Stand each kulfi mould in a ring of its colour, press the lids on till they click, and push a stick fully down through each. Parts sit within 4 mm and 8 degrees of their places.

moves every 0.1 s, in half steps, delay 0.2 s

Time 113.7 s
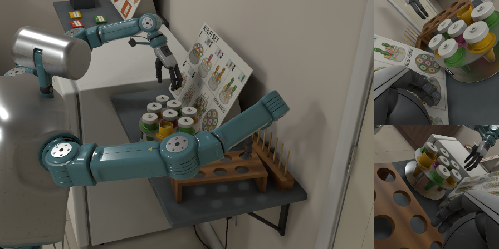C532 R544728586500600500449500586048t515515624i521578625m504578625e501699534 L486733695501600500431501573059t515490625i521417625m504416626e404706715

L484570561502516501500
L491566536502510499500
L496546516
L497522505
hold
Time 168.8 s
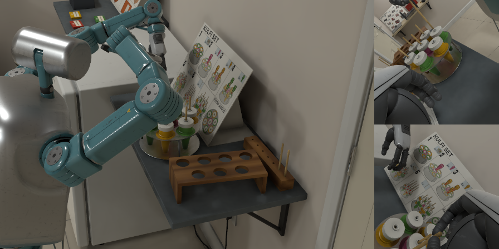C532 R476702633506600506571492570000t518536606i519554608m507543570e486668547 L476728709500600500468500595055t515488624i522419625m504419625e410703711

R500518500
R500532500
R500550500
R500566500
R500570500e515522502
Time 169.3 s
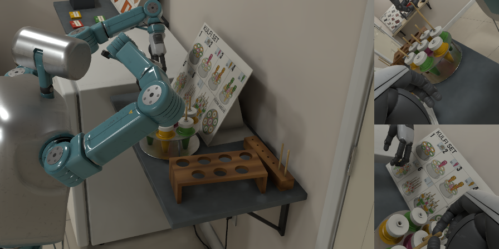C532 R476709634506600506571492570000t518536606i519554608m507543570e488670548 L476728709500600500468500595055t515488624i522419625m504419625e410703711

R500560500e512518505
R500544500t499501500e509514504
R499526498t500501500i500499500
R500514500t500499500i500501500
Ri500502500
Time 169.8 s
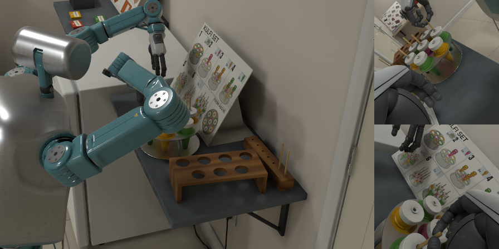C532 R476724634506600506571492570000t517536607i519554608m507543570e491675549 L476728708500600500468500595055t515488624i522419625m504419625e410702711

Rt501498500i500502500
Rt500497501i499503500
Rt500494500i499507500m500500501
Ri499508499m500500502
Rt500498499
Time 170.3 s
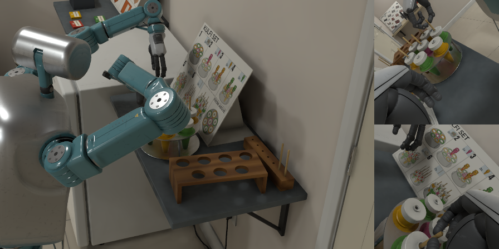C532 R476725634506600506571492570002t518533607i518557609m507543570e492675549 L476728709500600500468500595055t515488624i522419625m504419625e410702711

Rm500500502
R500484500m500500502
R500458500m500500502
R517442493m500500502
R548444480i500499500
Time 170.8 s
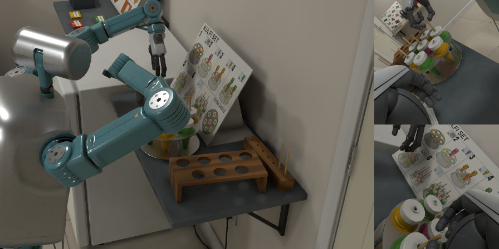C532 R476722634506600506571492570008t518530606i518564608m507543573e492675549 L476728709500600500468500595055t515488624i522419625m504419625e410703711

R578460468500502500500
R597482462e513524436
R605500460500502500500e514532440
R607508458498502501500e513536444
R607512458e511536449
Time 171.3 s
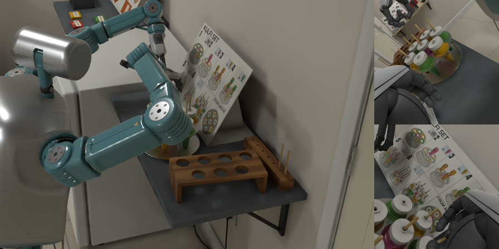C532 R493712627506600506571492570008t518530606i518563608m507543574e492676539 L476728709500600500468500595055t515488624i522419625m504419625e410703711

R607514458500502500500
R605514458500504500500
R605514458
R605514460
R605514460500502500500
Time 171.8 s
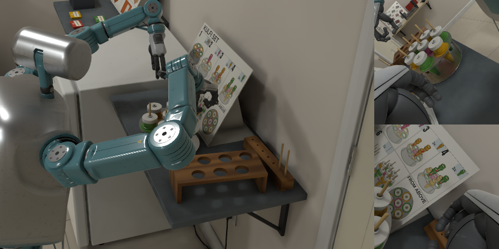C532 R521715616505600505573493568008t518530606i518563608m507543574e495686526 L476728708500600500468500595055t515488624i522419625m504419625e410703711

R605516458500504500500e505518495
R605514458e504514501
R605514458499502498500e507514509
R605516460499502498500
R603520461
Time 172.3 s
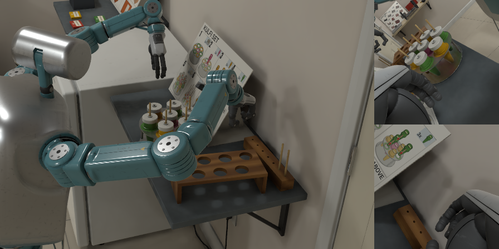C532 R548719605504600505574494567008t518530606i518563608m507543574e497692524 L476728709500600500468500595055t515488624i522419625m504419625e410702711

R603520461499502498500
R590524464
R568526475500502500500
R541522484
R519510495499502498500
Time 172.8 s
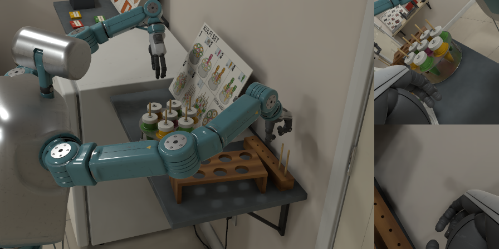C532 R574725595504600504575494566008t518530606i518563608m507543574e500697532 L476728709500600500468500595055t515488624i522419625m504419625e410702711

hold
hold
hold
R498504501
R498508501
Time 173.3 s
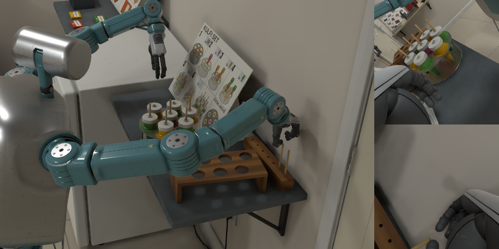C532 R578727594504600504576494565008t518530606i518563608m507543574e501698536 L476728709500600500468500595055t515488624i522419625m504419625e410702711

R498516501
R498522501t500502500i500498500
R500524500m500500499
R500522500m499500500
R500514500i500499499
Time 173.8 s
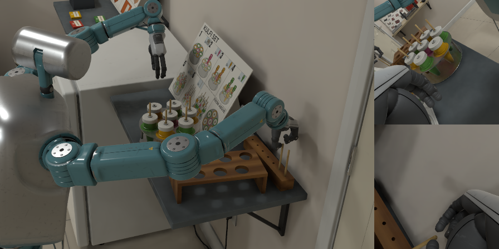C532 R577731594505600504576494565007t518531606i518563608m507543574e501700535 L476728709500600500468500595055t515488624i522419625m504419625e410702711

Ri500499499m500500498
Rt500499500i500499500m500500501
Rt500501500i500499500m500500499
Rt500504500i501496501m500500501
hold
Rt500504500i501495500
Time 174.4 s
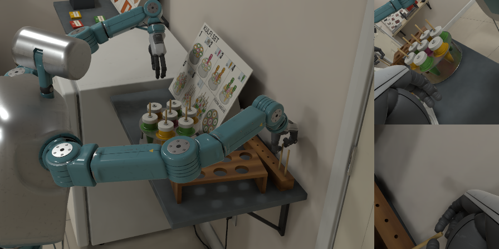C532 R577733594505600504576494565004t518532606i518561607m506543573e501701534 L476728709500600500468500595055t515488624i522419625m504419625e410702711

Ri500495500
Ri500495500
Rt500498500i499500500
Rt500499499i500499499m500500499
Rm500501498
Rt500502499i500497499m500500497
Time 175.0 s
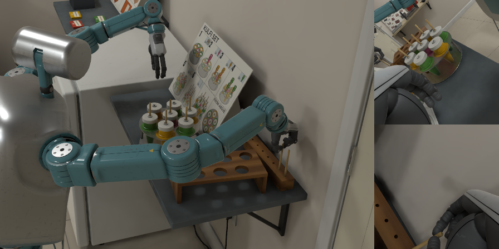C532 R577733594505600504576494565000t518536607i519555608m506543574e501701534 L476728709500600500468500595055t515488624i522419625m504419625e410702711

hold
Rm500500498
hold
hold
R500478500m500500499
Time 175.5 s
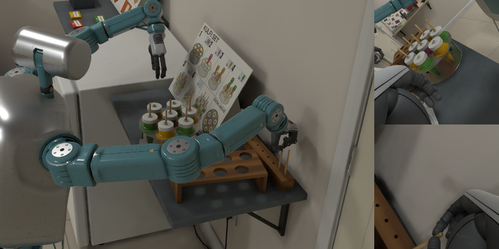C532 R577733594505600504576494565000t518536606i519553608m506543570e501701534 L476728709500600500468500595055t515488624i522419625m504419625e410702711

R500454500
R498438501
R493436504e496462524
R473434516e491460507
R447438532e490464488
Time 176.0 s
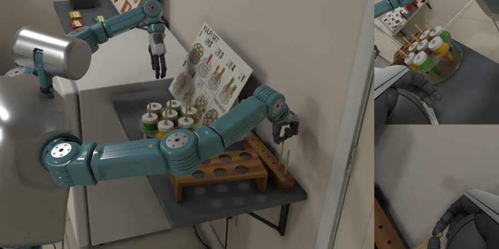C532 R577723594504600504576494565000t518536606i519553608m506544569e501698536 L476728709500600500468500595055t515488624i522419625m504419625e410702711

R426446541e486470473
R415454547
R412462550
R413464551
R411464552
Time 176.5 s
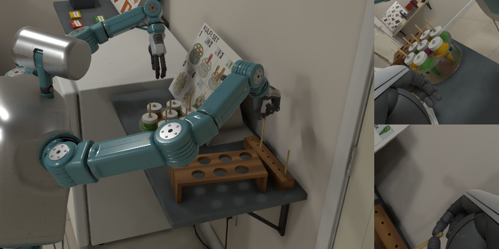C532 R561709603505600504576494565000t518536606i519553608m506544569e498689534 L476728709500600500468500595055t515488624i522419625m504419625e410703711

R409466553500500500500e487472504
R409468553502500499500e486468508
R410468550e485468514
R411468552e484466525
R411468552
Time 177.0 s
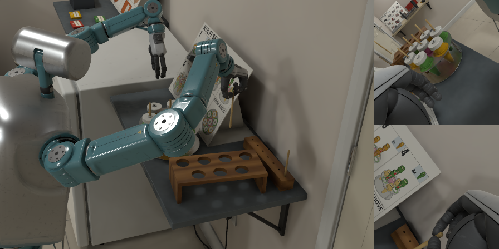C532 R537700617506600505576493565000t518536606i519553608m506544569e495682534 L476728709500600500468500595055t515488624i522419625m504419625e410703711

R411468552
R410468550
R410468550
R411470552e471462545
R409472553e465460547
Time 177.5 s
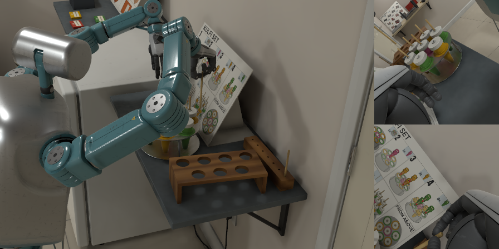C532 R514692630506600505576493565000t518536606i519553608m506544569e490673543 L476728708500600500468500595055t515488624i522419625m504419625e410703711

R409478553502500499500
R407494553
R411510552
R421538545
R439562536e490500530
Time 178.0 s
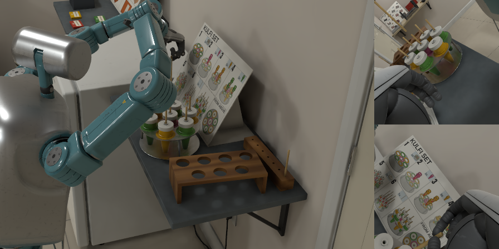C532 R489687644506600505576492565000t518536606i519553608m506544569e482664555 L476728709500600500468500595055t515488624i522419625m504419625e410703711

R464568520
R484556509
R496532501
R500512500
hold
